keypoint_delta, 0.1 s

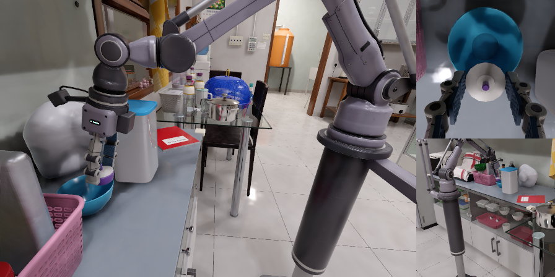R -211 234 361, -24 97 2, 5 0 100, 47. Camera 342, 2 39 92, 100 -6 0

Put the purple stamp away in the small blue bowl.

R493501500499499504499499494
